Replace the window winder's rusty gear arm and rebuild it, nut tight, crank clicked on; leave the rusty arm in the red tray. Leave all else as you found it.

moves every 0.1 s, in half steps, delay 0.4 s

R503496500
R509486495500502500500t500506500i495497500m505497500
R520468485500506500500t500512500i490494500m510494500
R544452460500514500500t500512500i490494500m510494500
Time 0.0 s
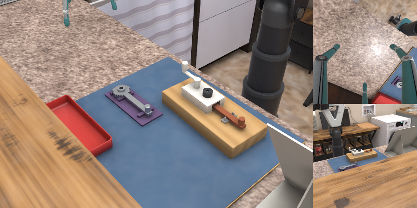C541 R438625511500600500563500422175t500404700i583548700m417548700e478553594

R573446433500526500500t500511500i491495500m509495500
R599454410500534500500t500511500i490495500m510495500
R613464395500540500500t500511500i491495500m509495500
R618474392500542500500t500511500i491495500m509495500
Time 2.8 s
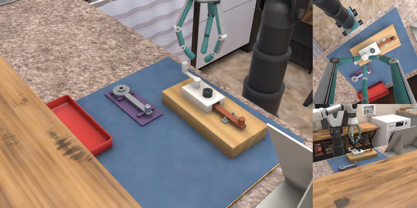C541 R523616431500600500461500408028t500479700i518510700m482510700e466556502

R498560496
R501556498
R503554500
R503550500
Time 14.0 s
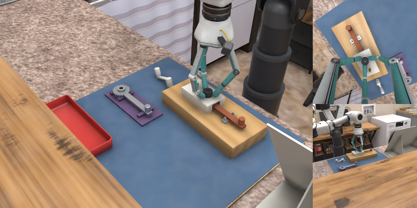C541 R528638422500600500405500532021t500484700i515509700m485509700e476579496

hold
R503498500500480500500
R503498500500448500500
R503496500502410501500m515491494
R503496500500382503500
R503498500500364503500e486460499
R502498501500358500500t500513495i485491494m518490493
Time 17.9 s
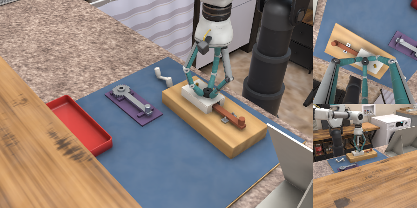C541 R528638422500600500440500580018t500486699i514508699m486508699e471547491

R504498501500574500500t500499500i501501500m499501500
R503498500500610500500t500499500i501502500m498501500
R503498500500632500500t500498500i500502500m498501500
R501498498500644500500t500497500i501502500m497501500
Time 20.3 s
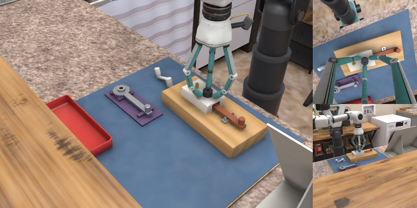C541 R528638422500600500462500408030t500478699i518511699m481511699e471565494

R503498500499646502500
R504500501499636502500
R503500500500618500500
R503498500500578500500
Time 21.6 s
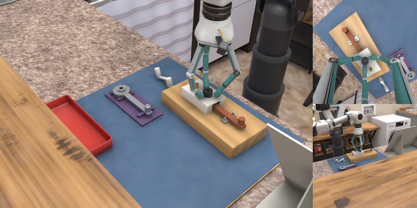C541 R528638422500600500410500543028t500480699i517510699m482510699e474577495

Ri501500500m500501500
Rt500502499i496497498m505497498
Rt500507498i489493496m512493496
Rt500511496i483490494m518489493
Rt500512495i483490493m518490493
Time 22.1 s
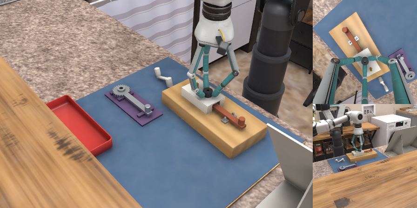C541 R528638422500600500409500542019t500485699i514508699m486508699e474577495

R504498498500496500500
R504498498500466500500t500512496e494484501
R503498500500428500500m517489494
R503498500500390500500
R504498501500370500500
R504498501500358500500
R503498500500354500500i486489494m518491493
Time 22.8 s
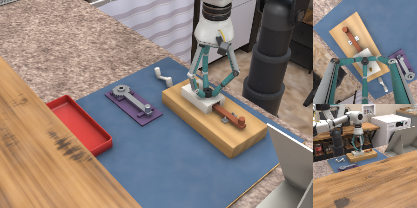C541 R528638422500600500406500534019t500485698i513509699m486508699e474575495

R503498500500352500500e491464498
R503498500502352501500
R503498500500352500500
R503498500500352500500
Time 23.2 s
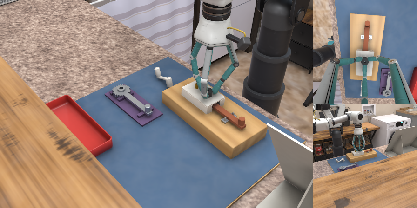C541 R528638422500600500408500461019t500485698i513509699m485507699e472570495

R503498500500352500500
R503498500500352500500
R504498498502352501500e495468496
R503498500502352501500i486489494
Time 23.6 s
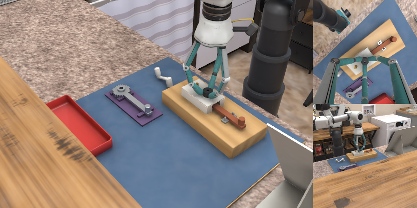C541 R528638422500600500469500405019t500485698i513508699m486507699e471565494

R503498500502352501500
R503498500500352500500
R503498500500352500500
R503498500500352500500
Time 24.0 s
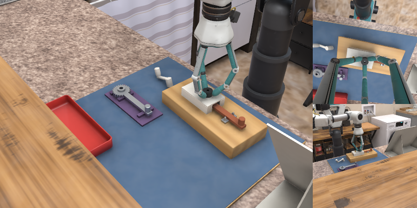C541 R528638422500600500552500414019t500485698i513508699m486508699e471560493

R503498500502352501500e499472494
R504498498502352501500
R504498498500352500500
R503498500500352500500
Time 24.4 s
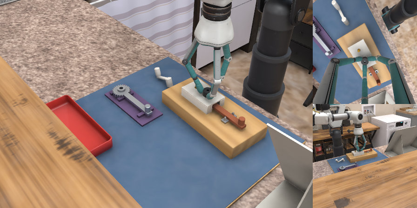C541 R528638422500600500600500494019t500485698i513508699m486508699e470556493

R503498500500352500500
R503498500500352500500e499480502
R503498500500352500500
R503498500500354500500
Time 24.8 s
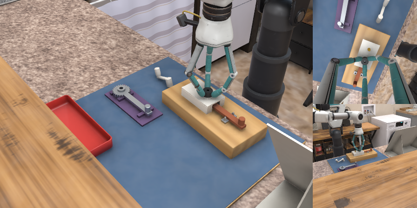C541 R528638422500600500577500564019t500485698i514508699m486508699e470553492

R503498500500364500500i486488494
R503498500500382500500
R503498500500420500500
hold
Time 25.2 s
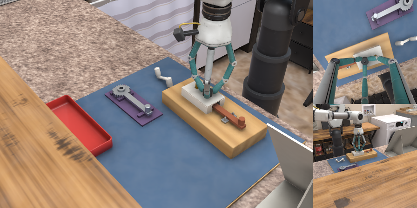C541 R528638422500600500492500600019t500485698i514508699m486508699e470549492

hold
hold
hold
Rt500509497i489491496m512492495
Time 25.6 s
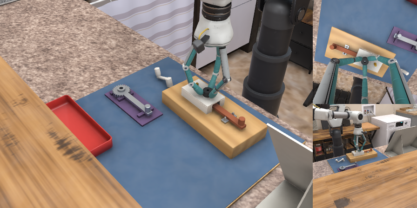C541 R527638422500600500443500582019t500485698i514508699m486508699e470548491

R504498498500508500500t500503499i496497499m504497499
R504498498499538502500t500499500i501500500m499500500
R504498498499574502500t500499500i501501500m499501500e499502502
R503498500500610500500t500498500i501501500m499501500
R503498500500630500500t500498500i501501500m498501500
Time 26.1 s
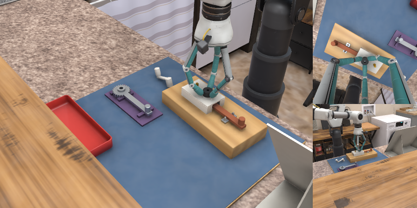C541 R527638422500600500442500581020t500484698i514508699m486508699e470548491

R502498501500642500500t500498500
R503498500500646500500t500499500
R504500501500648500500i501501500m499500500
R503498500500648500500t500499501e499516504
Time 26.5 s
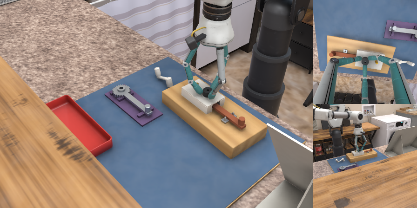C541 R528637422500600500491500600024t500482699i516509699m484510699e470549492

R503498500500648500500t500498501i502501500m499501500
R503498500500648500500
R504500501500648500500t500499500i501501500
R503500500500646500500m499500500
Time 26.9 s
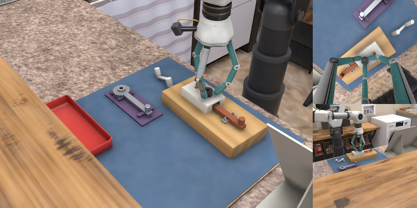C541 R528637422500600500569500573027t500480699i517510699m482510699e470553492

R503500500500646500500e502518501
R503498500500646500500
R503498500500648500500
R503498500500648500500
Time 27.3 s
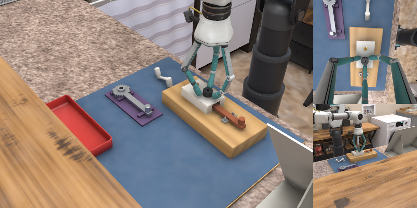C541 R528637422500600500600500496030t500479699i519511699m481511700e470556493

R503498500500648500500
R503498500500648500500
R504498498500648500500
R503500500500648500500
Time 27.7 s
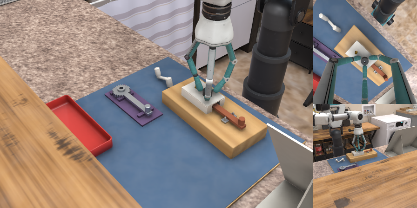C541 R528638422500600500562500422031t500479699i519511699m481511700e470560493

R503498500499646502500e503524505
R503498500500646500500
R503498500500646500500
R503500500500648500500
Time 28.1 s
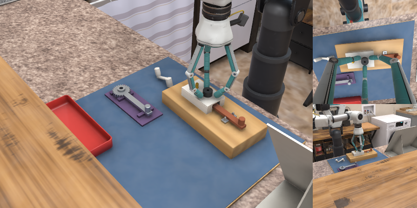C541 R528637422500600500482500402031t500479699i519511699m481511700e471565494

R503500500499648502500e506528505
R504498501499646502500
R504498501500636500500
R504498501500618500500
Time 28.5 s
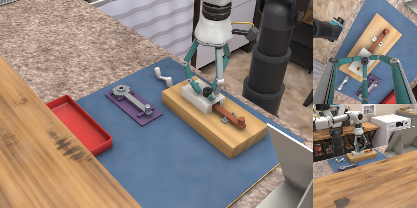C541 R527638422500600500414500449031t500479699i519511699m481511700e472569495

R501498498500580500500
hold
hold
hold
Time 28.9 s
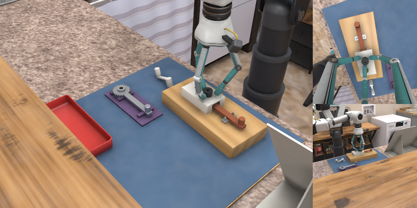C541 R528638422500600500403500526031t500479699i519511699m481511700e473574495

hold
Rt500503500i498499500m503499500
Rt500505500i496498500m505498500
Rt500505500i496498500m504497500
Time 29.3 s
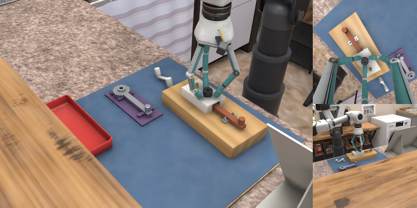C541 R527638422500600500410500543030t500479699i519511699m481511700e474576495

Rt500505500i496498500m504497500
Rt500499500i496497500m500499500
Rt500499500i496497500
Rt500506498i495497498m507496497
Rt500512496i489494495m513493495
R504498501500494500500t500510497i490494496
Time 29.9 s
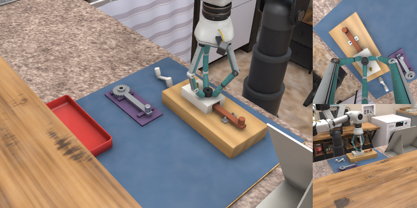C541 R528638422500600500410500543022t500482700i514508700m484509700e474576495

R503498500500466500500t500511497i488493495m513493496
R503498500500428500500t500510497e493478499
R503498500500392500500
R503498500500370500500
R503498500500358500500
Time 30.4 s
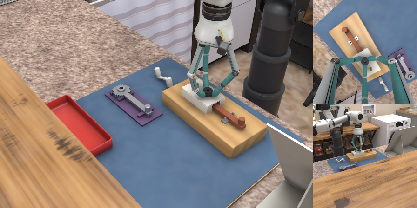C541 R528638422500600500408500538019t500484699i513508699m486508699e474576495

R503498500500354500500i489491495m514495495
R503498500500352500500t500511497i488490495m516494495e491466498
R503498500500352500500t500512496i486489494m518493494
R503498500500352500500t500514496i484489493m519492493
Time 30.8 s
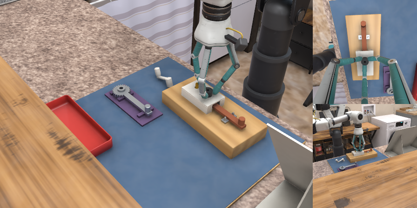C541 R528638422500600500404500471019t500484699i513509699m485507699e473571495

R503498500500352500500
R504498498502352501500e494470498
R504498498502352501500m519493493
R504498498502352501500
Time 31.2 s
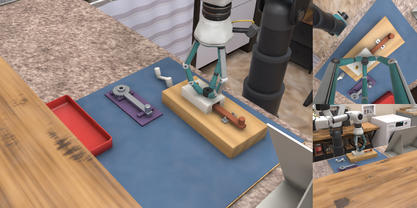C541 R528638422500600500459500409019t500484699i513508699m486507699e471565494

R504498498500352500500
R504498498500352500500e496470499
R503498500500352500500
R503498500500352500500
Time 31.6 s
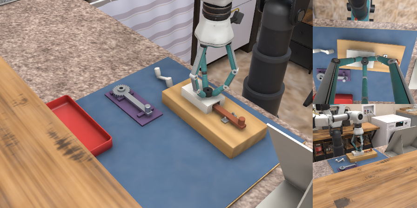C541 R527638422499600500542501409018t500484699i513508699m486508699e471561493

R506498499502352501500
R504498501502352501500
R506498499502352501500
R504498501500352500500
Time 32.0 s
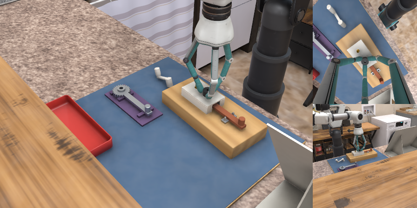C541 R527638422500600500596500472018t500484699i514508699m486508699e470556493

R504498501500352500500
R504498501500352500500e499478502
R503498500502352501500
R503498500502352501500
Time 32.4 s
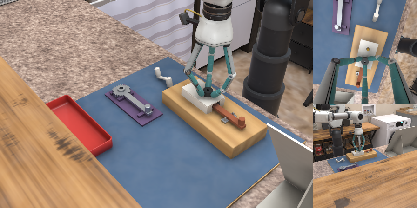C541 R528637422499600500584501555018t500485699i514508699m487508699e470553492

R503498500502354501500
R503498500500364500500
R503498500500380500500m519493493
R502498501500420500500
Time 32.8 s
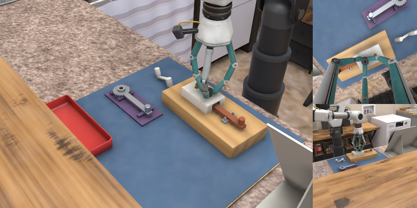C541 R528637422499600500513500599018t500485699i514508699m487508699e471549491

R502498501500458500500t500509497i489493496m513496496
hold
Ri486492495
hold
